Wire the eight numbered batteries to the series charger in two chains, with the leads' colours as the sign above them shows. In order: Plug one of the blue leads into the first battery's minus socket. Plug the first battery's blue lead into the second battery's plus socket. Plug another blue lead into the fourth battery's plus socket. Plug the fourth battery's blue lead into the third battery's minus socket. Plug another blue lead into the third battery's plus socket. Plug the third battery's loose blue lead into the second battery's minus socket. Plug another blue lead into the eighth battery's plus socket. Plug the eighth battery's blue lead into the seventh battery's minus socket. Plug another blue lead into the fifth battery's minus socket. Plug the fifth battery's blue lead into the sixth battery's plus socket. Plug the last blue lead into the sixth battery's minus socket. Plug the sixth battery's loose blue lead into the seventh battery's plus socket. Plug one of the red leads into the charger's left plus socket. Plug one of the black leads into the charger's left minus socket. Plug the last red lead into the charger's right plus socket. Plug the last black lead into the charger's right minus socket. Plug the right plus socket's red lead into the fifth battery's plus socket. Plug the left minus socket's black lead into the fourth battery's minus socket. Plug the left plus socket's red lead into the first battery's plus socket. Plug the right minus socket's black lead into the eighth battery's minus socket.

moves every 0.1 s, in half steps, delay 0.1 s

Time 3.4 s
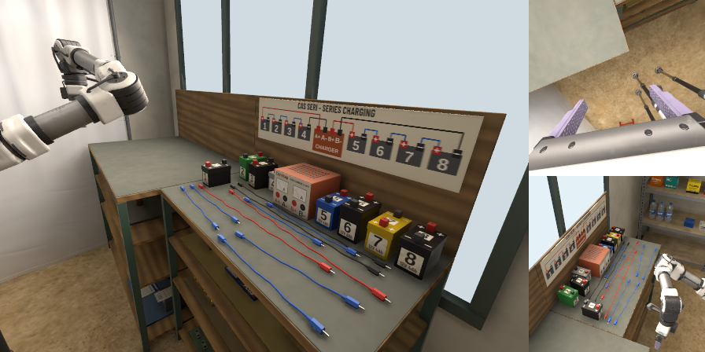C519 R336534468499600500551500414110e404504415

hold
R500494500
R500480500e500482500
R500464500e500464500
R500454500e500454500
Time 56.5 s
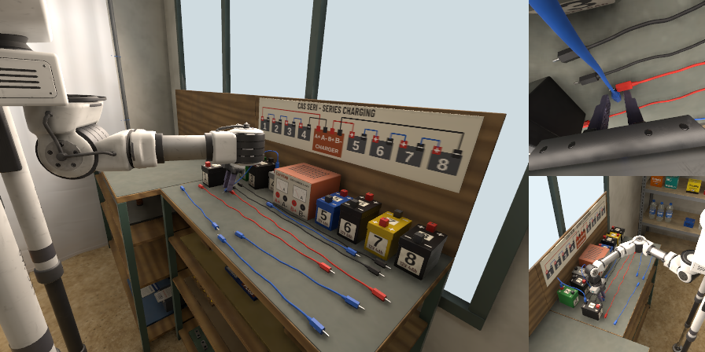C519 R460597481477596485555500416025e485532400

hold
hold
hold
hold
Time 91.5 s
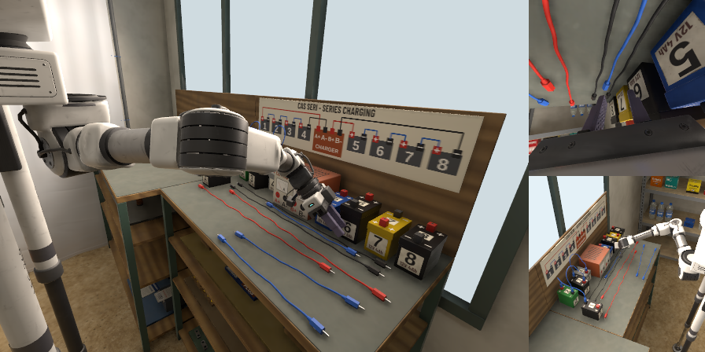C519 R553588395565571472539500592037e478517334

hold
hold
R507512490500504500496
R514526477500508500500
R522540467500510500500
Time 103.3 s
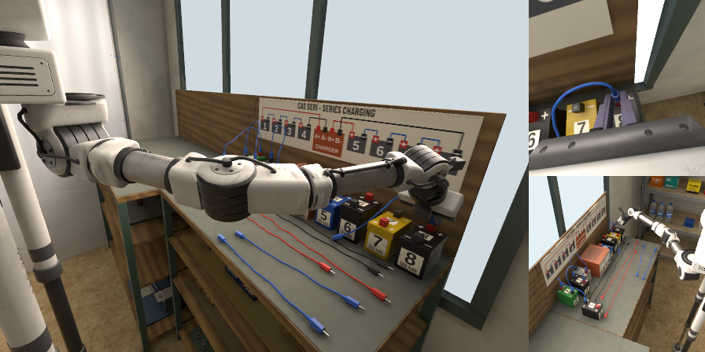C519 R604572384557571541558500419013e482537342

R504522505501512504500
R504522505499488504500
R504522505499474504500
R504522505497472503500
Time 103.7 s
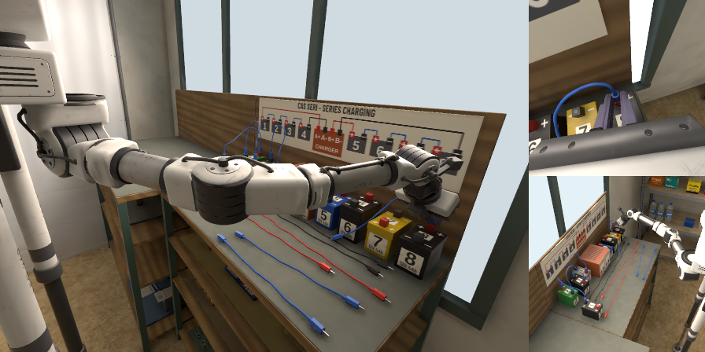C519 R604572384559570540555501416013e481536338

R504522505497482503500
hold
hold
R501510504
R498500501
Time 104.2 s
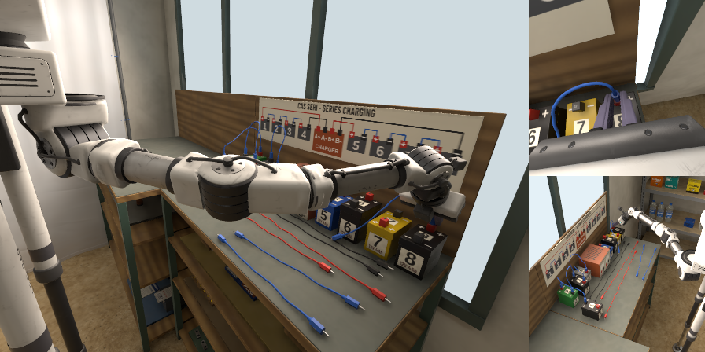C519 R604572384555571545563501423013e483537342

R498498501
hold
hold
R498498501500500500512
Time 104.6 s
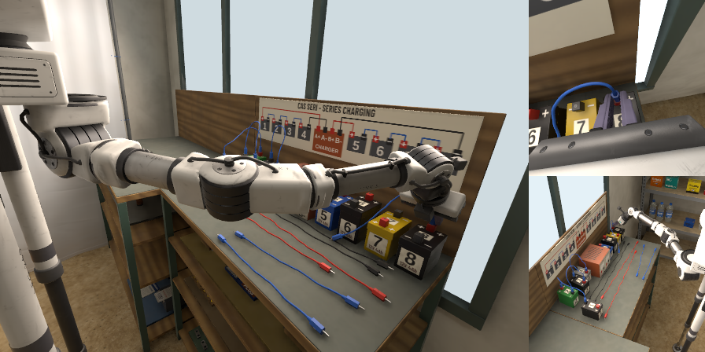C519 R604572384554571545563501423013e483536342

hold
hold
R498498501
hold
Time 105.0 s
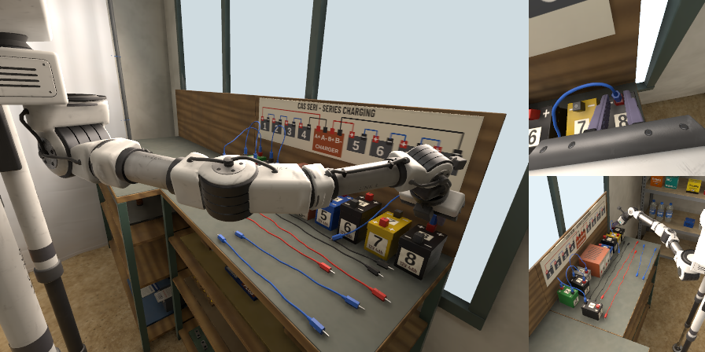C519 R603571384554571545563501423025e483536342

hold
R497496497
R491488492
R479476485499502502500
R465460481496506507500e478468452
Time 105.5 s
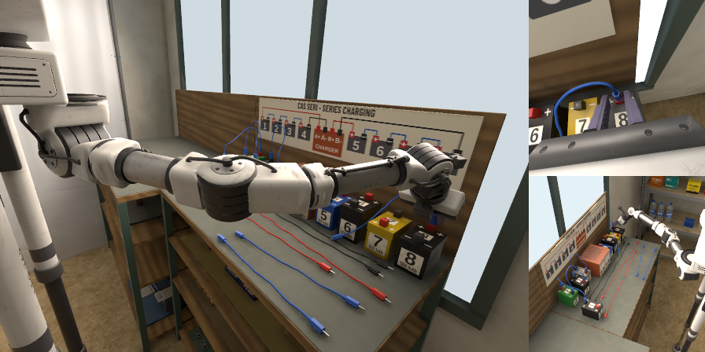C519 R603570384554571545563501423025e482536340

R447452482491512513500
R432452489487518518500
R421460500485524521500
R415468510486526525500
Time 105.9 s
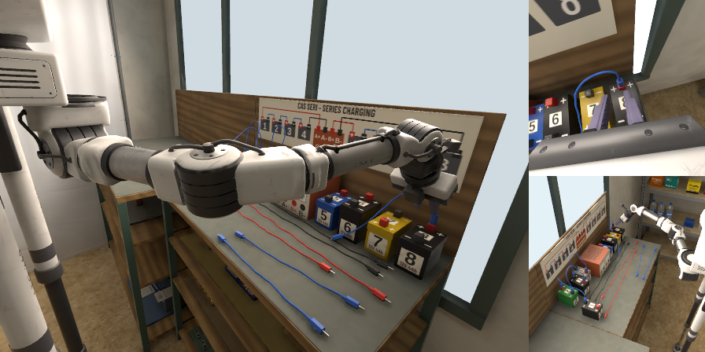C519 R593561380551578536557501418025e477528330

R411478518487526527500
R409484524487526527500e488442493
R410494528488526529500
R411500532489526528500
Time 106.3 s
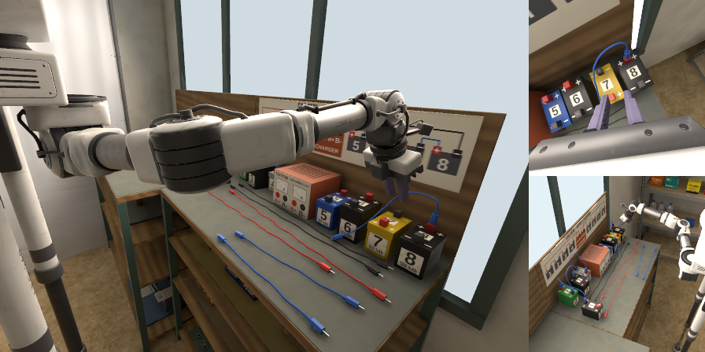C519 R575556383542588519540501408025e473516325

R412510534490526530500
R413516538492526529500e506474519
R419524536494526531500e508482521
R427534536496526530500e510496520
